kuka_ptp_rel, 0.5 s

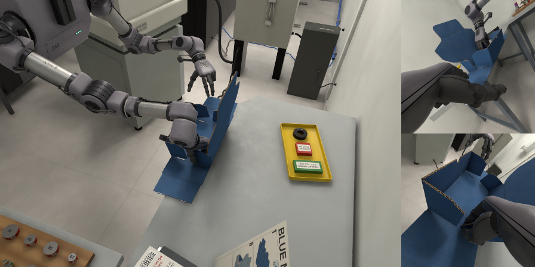R joints 56 -10 41 23 -88 -84, 664 -101 822, 11 -13 -99, -1 99 -13, 13, tips 16 41 123, 21 53 125, 5 84 126, -14 81 122, -32 66 111. L joints 5 29 110 63 -59 -35, 532 277 836, 31 -26 -92, -68 62 -40, 75, tips 81 -16 105, 26 -105 124, 5 -107 125, -11 -38 58, -27 -36 55. Torso joints 390. Base. Camera 982 -754 1695, -29 64 -71, 91 42 1

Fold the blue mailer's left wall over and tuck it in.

R: PTP_REL {A1 0.06, A2 0.04, A3 -0.08, A4 0.01, A5 0.01, A6 -0.02}
R: GRIP(0.4)
L: PTP_REL {A1 -20.14, A2 8.92, A3 2.55, A4 28.41, A5 33.30, A6 -23.09}
L: GRIP(74.9)
